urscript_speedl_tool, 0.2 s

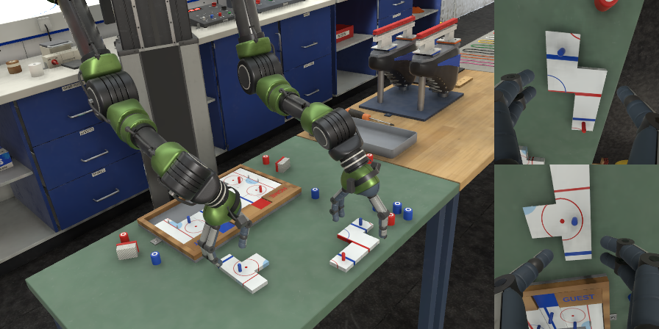R -109 643 840, 0 100 0, -77 0 -64, 58, tips 0 -38 145, 12 37 147, -12 37 146. L 198 644 905, 0 100 0, 70 0 -72, 103, tips 0 61 146, 12 -59 147, -12 -59 147. Base. Camera 693, -5 46 89, 99 10 0

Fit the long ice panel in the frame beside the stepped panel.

speedl(in_tool([0.000, 0.000, 0.000, 0.00, 0.00, 0.00]), a=5) # right
rq_move(136) # right
set_thumb([0.000, 0.000, 0.000]) # right
set_index([0.000, 0.000, 0.000]) # right
set_middle([0.000, 0.000, 0.000]) # right
speedl(in_tool([0.000, -0.005, 0.010, -0.01, 0.04, 0.00]), a=5) # left
rq_move(46) # left
set_thumb([0.000, 0.000, 0.000]) # left
set_index([0.000, 0.000, 0.000]) # left
set_middle([0.000, 0.000, 0.000]) # left
set_base([0.000, 0.000, 0.00])
